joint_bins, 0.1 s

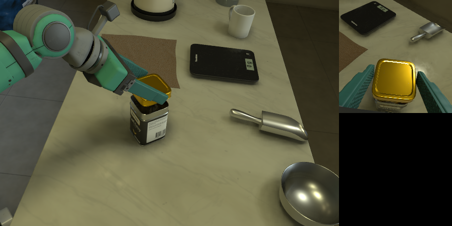R joints 5 85 -78 103 -107 58 20, 520 581 162, 12 73 -68, 99 -17 0, 81. Camera 929 216 636, -48 51 -71, 66 75 10

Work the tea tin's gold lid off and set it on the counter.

129 128 129 125 131 127 124 141
